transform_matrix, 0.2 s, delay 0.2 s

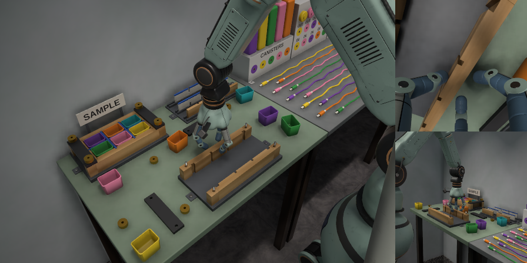R 409 80 834, -1 0 -100, 100 -4 -1, 41, tips 0 -29 146, 24 14 146, -24 14 147. Base. Camera -93 534 1496, 59 -46 -67, -65 -76 -5
matrix: 0.038 0.999 -0.007 0.409 0.999 -0.038 -0.002 0.080 -0.002 -0.007 -1.000 0.834; gripper: 0.041; thumb: 0.000 -0.029 0.146; index: 0.024 0.014 0.146; middle: -0.024 0.014 0.147
base: 0.000 0.000 0.000

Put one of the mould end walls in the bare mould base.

matrix: 0.034 0.999 -0.007 0.430 0.999 -0.034 -0.002 0.069 -0.002 -0.007 -1.000 0.881; gripper: 0.031; thumb: 0.000 -0.025 0.146; index: 0.020 0.012 0.146; middle: -0.020 0.011 0.147
